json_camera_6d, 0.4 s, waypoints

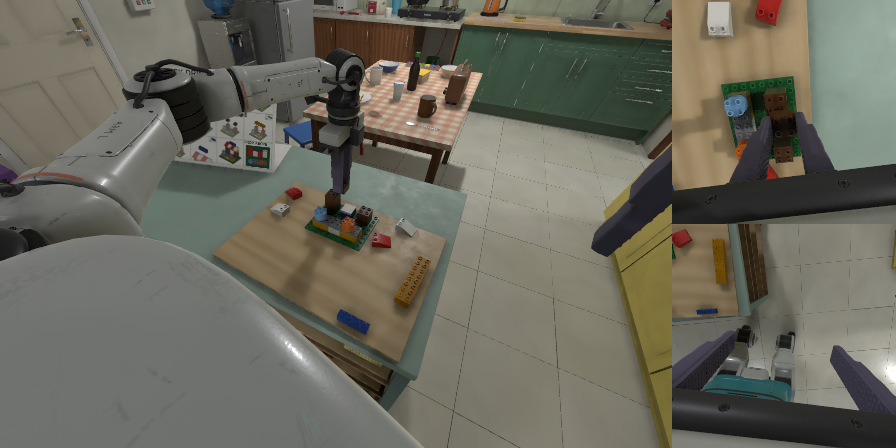R 256 40 161, 0 70 71, 75 47 -46, 128. L 14 -104 671, -1 70 71, 46 -63 62, 31. Base. Head 41 45. Camera 513, 0 -70 -71
{"right": {"position": [0.256, 0.040, 0.161], "rotation": [0.659, -0.536, 0.528, 0.752, 0.469, -0.463], "gripper": 0.128}, "left": {"position": [0.014, -0.104, 0.671], "rotation": [-0.886, -0.334, 0.320, 0.463, -0.632, 0.621], "gripper": 0.031}, "base": [0.000, 0.000, 0.000], "head": [0.720, 0.792]}

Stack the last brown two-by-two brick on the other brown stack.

{"right": {"position": [0.256, 0.041, 0.161], "rotation": [0.659, -0.535, 0.528, 0.752, 0.470, -0.462], "gripper": 0.128}, "left": {"position": [0.073, -0.061, 0.654], "rotation": [-0.877, -0.343, 0.338, 0.481, -0.623, 0.616], "gripper": 0.020}, "base": [0.000, 0.000, 0.000], "head": [0.719, 0.792]}
